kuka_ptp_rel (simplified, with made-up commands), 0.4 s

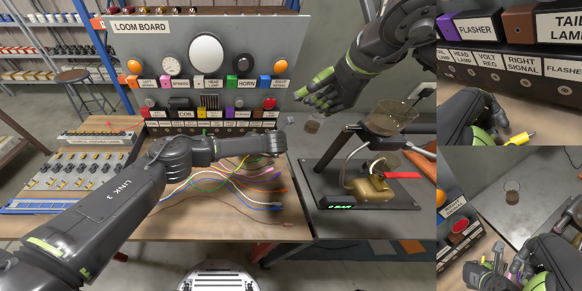R joints 109 55 -72 119 -90 103 -38, 437 -196 317, 27 56 -78, 41 -80 -44, 11, tips 18 28 106, 17 65 107, 6 44 74, -10 40 66, -21 39 60. L joints 75 -17 -95 56 -144 84 -49, 564 -163 18, 26 -29 -92, -73 -68 1, 11, tips 17 -29 106, 18 -65 107, 6 -44 74, -10 -40 66, -21 -39 60. Torso joints 421. Base. Head 0 47. Camera 103 -3 530, 68 0 -73, 0 -100 0

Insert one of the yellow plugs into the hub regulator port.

R: GRIP(11.4)
L: PTP_REL {A1 -0.49, A2 -1.25, A3 -0.31, A4 -3.21, A5 -0.08, A6 -1.77, A7 -0.84}
L: GRIP(11.5)
